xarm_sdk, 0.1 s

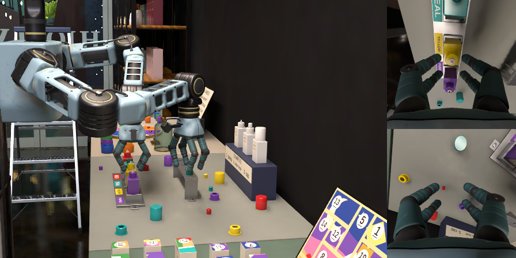R 482 -269 150, 0 0 -100, -50 86 0, 42, tips 19 -29 131, 19 29 131, -19 29 131, -19 -29 131. L 336 -75 97, -2 -2 -100, 100 6 -2, 35, tips 18 26 131, 19 -26 131, -19 -26 131, -19 25 131. Base. Camera 238 -1669 523, 18 97 -19, 98 -18 2
right.set_servo_cartesian([482.0, -269.1, 149.9, -179.9, 0.3, -149.8])
right.set_gripper_position(323)
right.move_thumb(18.6, -29.3, 131.1)
right.move_index(18.6, 29.3, 130.8)
right.move_middle(-18.6, 29.1, 131.1)
right.move_ring(-18.6, -29.3, 130.8)
left.set_servo_cartesian([335.9, -74.9, 96.6, -179.0, 0.9, 93.6])
left.set_gripper_position(270)
left.move_thumb(18.5, 25.8, 131.0)
left.move_index(18.6, -25.9, 131.1)
left.move_middle(-18.6, -25.7, 130.9)
left.move_ring(-18.6, 25.5, 131.2)
base.move(0.0, 0.0, 0.0)

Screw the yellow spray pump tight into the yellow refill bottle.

right.set_servo_cartesian([481.9, -269.0, 150.0, -179.9, 0.2, -149.8])
right.set_gripper_position(324)
right.move_thumb(18.6, -29.2, 131.1)
right.move_index(18.6, 29.4, 130.8)
right.move_middle(-18.6, 28.8, 130.7)
right.move_ring(-18.6, -29.0, 131.0)
left.set_servo_cartesian([345.8, -70.9, 96.2, -179.4, 1.1, 129.1])
left.set_gripper_position(269)
left.move_thumb(18.5, 25.4, 131.2)
left.move_index(18.6, -25.7, 131.3)
left.move_middle(-18.6, -25.7, 130.8)
left.move_ring(-18.6, 25.4, 131.1)
base.move(-0.2, 0.0, 0.0)
